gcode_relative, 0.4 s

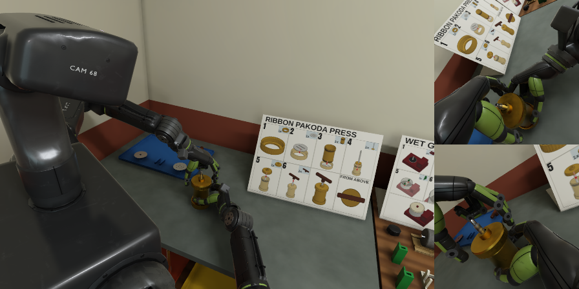R 456 206 44, -30 88 -38, 95 32 0, 51, tips 15 14 124, 24 80 125, 6 80 125, -10 43 56, -22 42 51. L 453 209 105, -2 1 -100, -93 37 2, 83, tips 15 2 124, 24 -96 125, 6 -96 125, -10 -40 66, -21 -39 59. Base. Camera -16 -346 669, 60 62 -50, 74 -67 5

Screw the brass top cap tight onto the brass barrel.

T1 G91 G1 X0.0 Y0.0 Z0.0 A0.0 B0.0 C0.0 S36.3
T2 G91 G1 X0.9 Y0.7 Z0.5 A-0.1 B-0.2 C41.7 S82.8
